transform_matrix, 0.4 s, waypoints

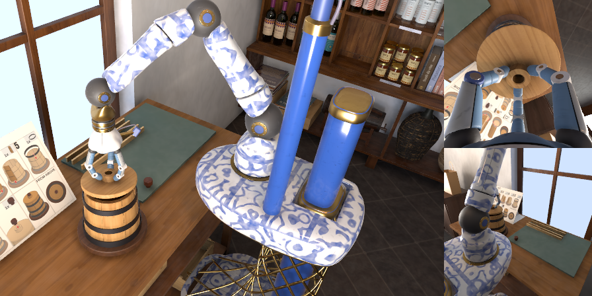R 388 308 243, -8 6 -99, -49 87 10, 35, tips 0 -25 146, 23 13 147, -22 13 146. Base. Camera -247 978 1049, 32 -73 -61, -88 -47 10
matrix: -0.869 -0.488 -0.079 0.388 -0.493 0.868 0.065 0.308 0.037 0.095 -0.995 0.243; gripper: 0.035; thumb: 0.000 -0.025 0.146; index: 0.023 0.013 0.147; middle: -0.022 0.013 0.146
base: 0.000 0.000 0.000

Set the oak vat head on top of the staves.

matrix: -0.870 -0.486 -0.085 0.388 -0.492 0.867 0.073 0.308 0.038 0.106 -0.994 0.234; gripper: 0.020; thumb: 0.000 -0.009 0.139; index: 0.002 0.001 0.136; middle: -0.002 0.002 0.137
